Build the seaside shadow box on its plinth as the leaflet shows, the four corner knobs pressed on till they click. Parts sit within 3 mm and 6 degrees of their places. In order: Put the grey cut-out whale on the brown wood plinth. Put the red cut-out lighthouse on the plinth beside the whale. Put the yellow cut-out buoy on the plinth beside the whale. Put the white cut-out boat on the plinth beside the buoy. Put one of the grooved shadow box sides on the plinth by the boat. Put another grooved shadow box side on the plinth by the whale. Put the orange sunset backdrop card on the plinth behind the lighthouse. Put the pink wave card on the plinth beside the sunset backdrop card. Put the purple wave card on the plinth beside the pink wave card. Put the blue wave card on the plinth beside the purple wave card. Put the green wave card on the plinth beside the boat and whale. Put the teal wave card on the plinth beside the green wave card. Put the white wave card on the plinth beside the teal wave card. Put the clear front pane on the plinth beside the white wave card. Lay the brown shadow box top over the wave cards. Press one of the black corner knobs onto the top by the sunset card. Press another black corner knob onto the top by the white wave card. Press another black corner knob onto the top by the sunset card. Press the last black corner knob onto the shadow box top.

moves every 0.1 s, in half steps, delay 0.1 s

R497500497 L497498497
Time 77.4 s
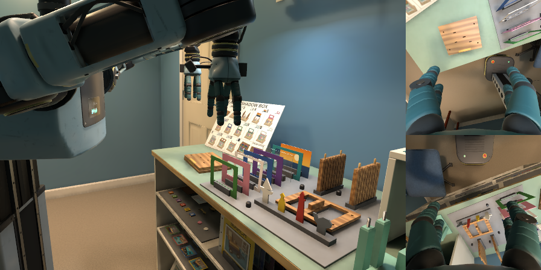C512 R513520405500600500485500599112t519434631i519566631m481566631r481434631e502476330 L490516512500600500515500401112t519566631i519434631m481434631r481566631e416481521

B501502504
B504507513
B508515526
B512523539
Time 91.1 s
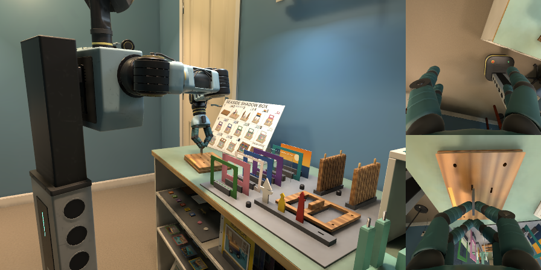C512 R502572534513594468593500538000t519493631i519508631m481506631r481494630e512503478 L403516596500600500572500430112t519566631i519434631m481434631r481566631e339481558

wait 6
R499502496
R497504495500500502500
R497508495
R497510495
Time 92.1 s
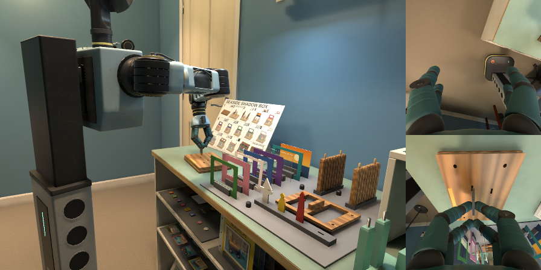C512 R501572533513594468593500538000t519493631i519508631m481506631r481494630e512504478 L403516597501600500572500430112t519566631i519434631m481434631r481566631e339481558

R499512494
R499512496
R499510496
R500508498
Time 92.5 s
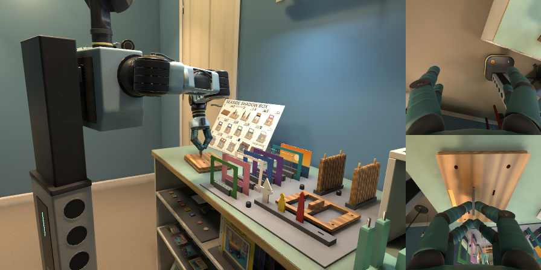C512 R501574533512594468593501538000t519493631i519508631m481506631r481494630e512505478 L403516597501600500572500430112t519566631i519434631m481434631r481566631e339481558

R499506496
R501504498
hold
hold
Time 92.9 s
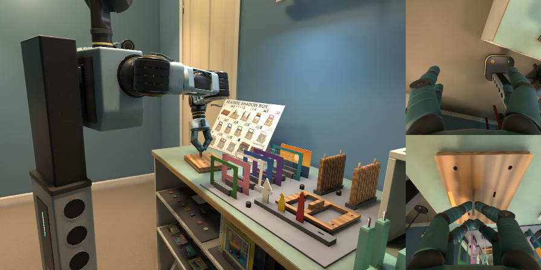C512 R501576533512594468593501538000t519493631i519508631m481506631r481494630e511505478 L403516597501600500572500430112t519566631i519434631m481434631r481566631e339481558

R499500496
hold
hold
hold
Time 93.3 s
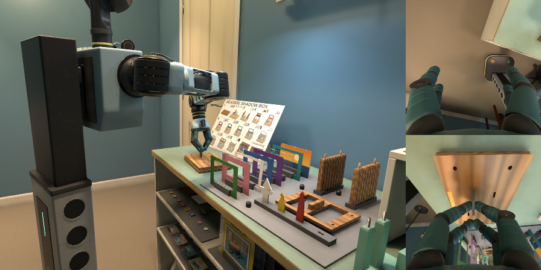C512 R501576533512594468593501538000t519493631i519508631m481506631r481494630e511505478 L403516597501600500572500430112t519566631i519434631m481434631r481566631e339481558

hold
hold
R501500496
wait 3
R501500496
R499504496
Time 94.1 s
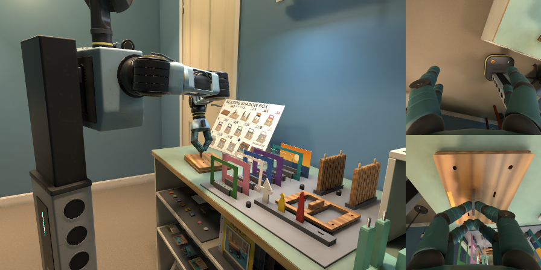C512 R501576533512594468593501538000t519493631i519508631m481506631r481494630e512506478 L403516597501600500572500430112t519566631i519434631m481434631r481566631e339481558

R499506496
R500506498
hold
hold
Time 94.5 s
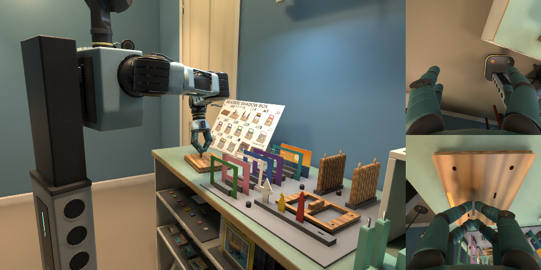C512 R501577533512594468593501538000t519493631i519508631m481506631r481494630e511506478 L403516597501600500572500430112t519566631i519434631m481434631r481566631e339481558

hold
Rt500505498i500492497m500494497r500506497
Rt500502499i500497499m500498499r500502499
R501500496t500499500i500501500m500501500r500499500
Rt500497500i500503500m500503500r500497500
Rt500495500i500505500m500505500r500495500
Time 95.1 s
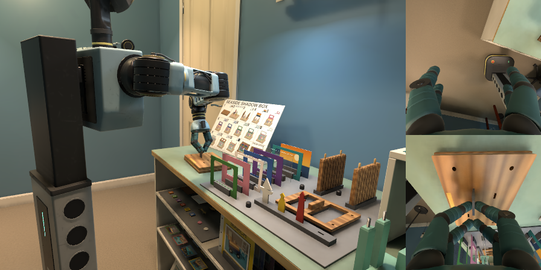C512 R501577533512594468593501538002t519491631i519509631m481507631r481492631e511506478 L403516597501600500572500430112t519566631i519434631m481434631r481566631e339481558

Rt500493500i500507500m500507500r500494500
Rt500495500i500504500
Rt500498500
Rm500502500r500498500
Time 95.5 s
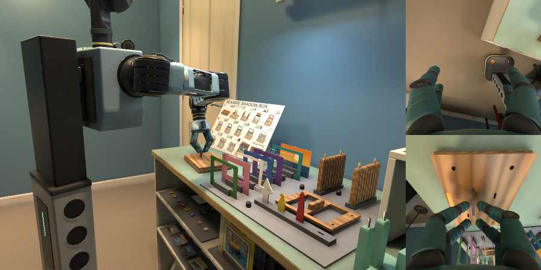C512 R501577533512594468593501538014t519485631i519515631m481513631r481487631e511506478 L403516597500600500572500430112t519566631i519434631m481434631r481566631e339481558

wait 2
R500494498
R501488496
R503474489
R507460480502498501500
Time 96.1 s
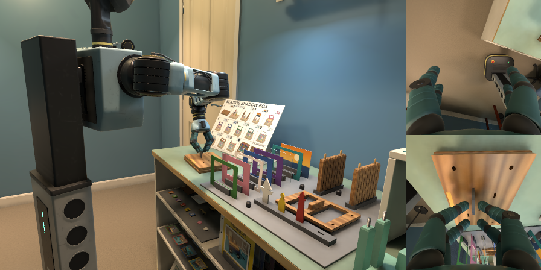C512 R501576533512594468593501538014t519485631i519515631m481514631r481486631e512505477 L403516597501600500572500430112t519566631i519434631m481434631r481566631e339481558

R518446463e539464466
R529440441502498501500
R543446415502498501500
R552456394503498503500
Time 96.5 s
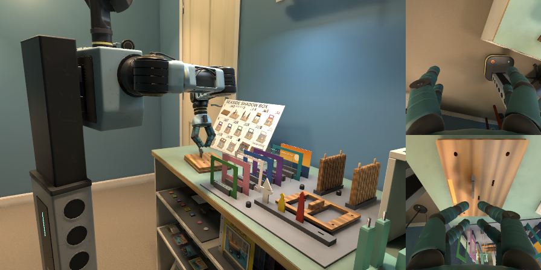C512 R504568526512595470592500539014t519485631i519515631m481515631r481485631e521499469 L403516597501600500572499430112t519566631i519434631m481434631r481566631e339481558

R561466380503496503500
R563472373503496503500e561478373
R564476369503496503500e549478366
R564478369503496503500
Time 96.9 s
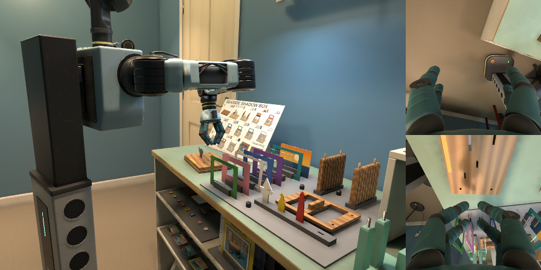C512 R514562507512596474591500541014t519485631i519515631m481515631r481485631e533495446 L403516596501600500572499430112t519566631i519434631m481434631r481566631e339481559

R566480368
R566480368503496503500
R566486368
R566488368503496503500
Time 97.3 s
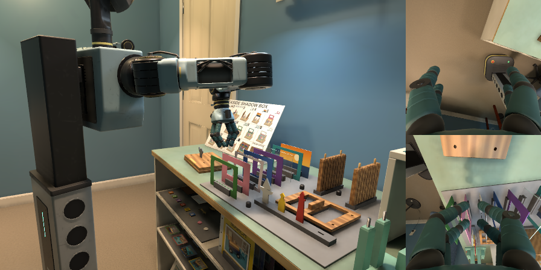C512 R526558485511597477590501544014t519485631i519515631m481515631r481485631e535494420 L403516596501600500572499430112t519566631i519434631m481434631r481566631e339481558

R566494366502496501500
R566496366502496501500
R566500366502496501500
R566502368503496503500
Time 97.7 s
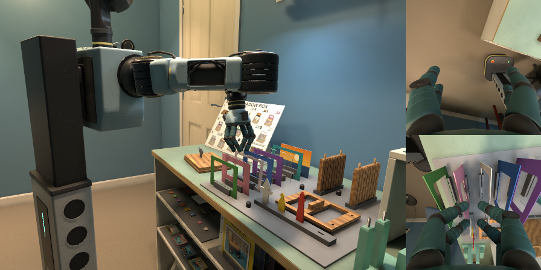C512 R537557463510598480589500546014t519485631i519515631m481515631r481485631e528497395 L403516596501600500572499430112t519566631i519434631m481434631r481566631e339481558

R566504368502496501500
R566508368502496501500
R566512368502496501500e422518418
R566514368502496501500e425520430
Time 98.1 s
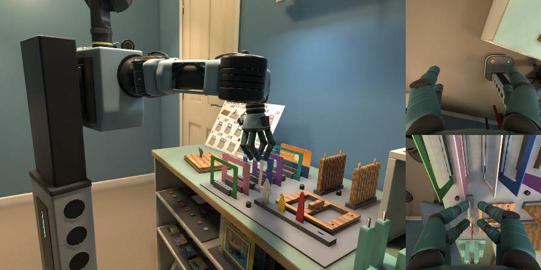C512 R547558444509598483588501548014t519485631i519515631m481515631r481485631e519499380 L403516596501600500572499430112t519566631i519434631m481434631r481566631e339481558

R564516369502494501500e430522443
R564518369502494501500
R563518373502496501500
R559518380502496501500
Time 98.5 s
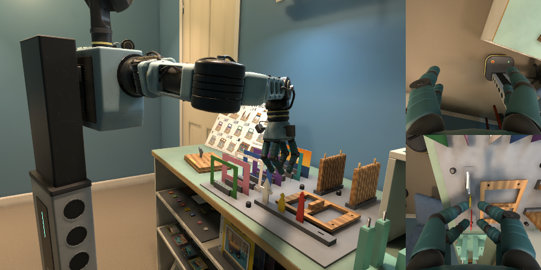C512 R558560422508599486586501551014t519485631i519515631m481515631r481485631e506503370 L403516596501600500572500430112t519566631i519434631m481434631r481566631e339481559

R549514399502496500500
R538510421
R524506447501498498500
R513504468
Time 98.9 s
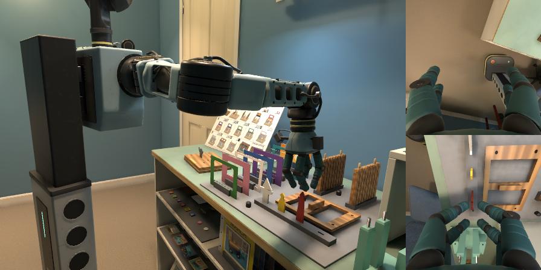C512 R568563403507599488585500553014t519485631i519515631m481515631r481485631e501503366 L403516596500600500572500430112t519566631i519434631m481434631r481566631e339481559

hold
hold
hold
hold
hold
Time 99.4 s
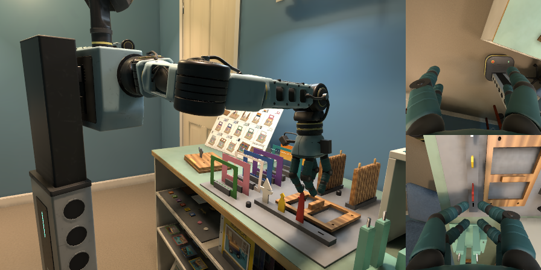C512 R569564401508599488585500553014t519485631i519515631m481515631r481485631e500503366 L403516596500600500572500430112t519566631i519434631m481434631r481566631e339481559

hold
hold
R498498500
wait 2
R496504499
R496508499
R496518499
R498526499499500502500
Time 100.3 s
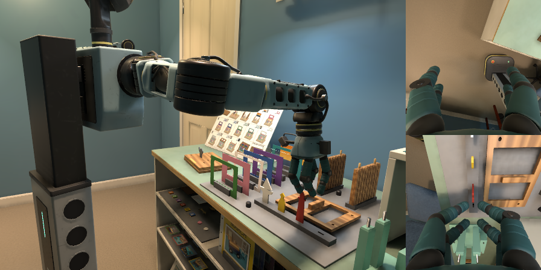C512 R569565401508599488585500553014t519485631i519515631m481515631r481485631e500503366 L403516596500600500572500430112t519566631i519434631m481434631r481566631e339481559

R498530499
R498530500e505504503
R498522499e500506500
R498514499e500504500
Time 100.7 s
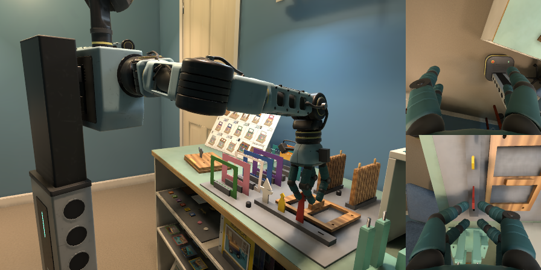C512 R568570401506599488585501553014t519485631i519515631m481515631r481485631e502503367 L403516596500600500572500430112t519566631i519434631m481434631r481566631e339481558

R498506499e498502499
hold
hold
hold
Rt500505500i500495500m500496500r500504500
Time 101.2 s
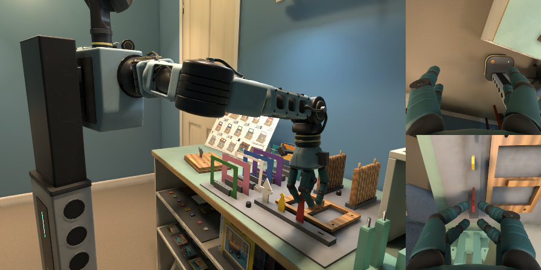C512 R568571401507599488585501553014t519485631i519515631m481515631r481485631e502503367 L403516596500600500572500430112t519566631i519434631m481434631r481566631e339481558

hold
Rt500505500i500495500m500496500r500504500
Rt500505500i500495500m500495500r500504500
Rt500505500i500495500r500504500
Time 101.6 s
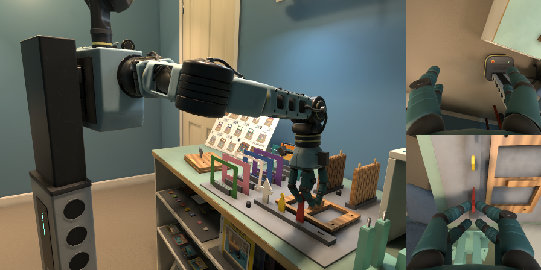C512 R568571401507599488585501553003t519491631i519510631m481510631r481490631e502503367 L403516596500600500572500430112t519566631i519434631m481434631r481566631e339481558

Rt500503500i500497500m500495500r500504500
Rt500499499i500500499m500495500r500504500
Rt500502499i500496499m500499500r500501500
Rt500506497i500491496m500495497r500505497
Rt500509497i500487495m500491495r500509495
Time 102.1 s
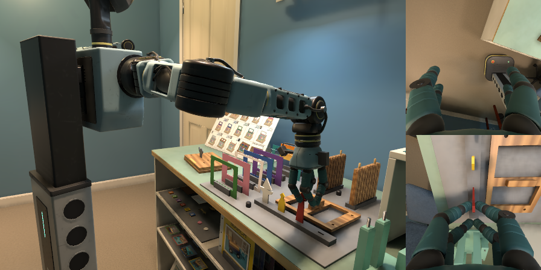C512 R568571401507599488585501553000t519493631i519509632m481506630r481493630e501503367 L403516596500600500572500430112t519566631i519434631m481434631r481566631e339481558

Ri500488495
Rm500492496
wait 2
R498496499
R498490500
R498474507
R498460517
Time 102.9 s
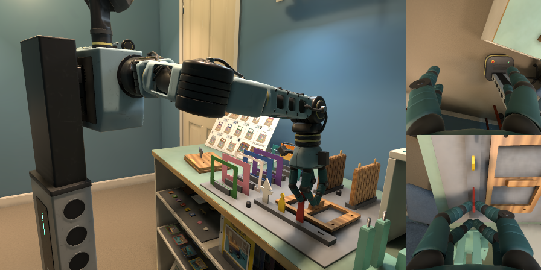C512 R568571401507599488585501553000t519493631i519509632m481505630r481494630e501503367 L403516596500600500572500430112t519566631i519434631m481434631r481566631e339481558

R495444538
R492436560500502500500
R488432585500504500500
R487436604
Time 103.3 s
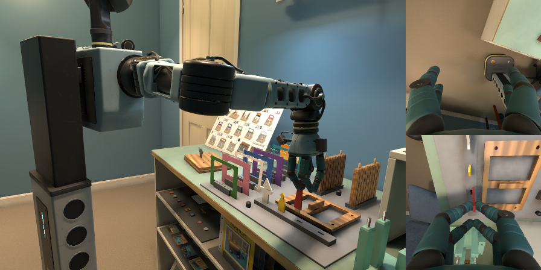C512 R568563406507599488585501553000t519493631i519509632m481505630r481494630e503503367 L403516596500600500572500430112t519566631i519434631m481434631r481566631e339481558

R482442618500504500500
R477446625500504500500
R474448626
R470448629502504500500
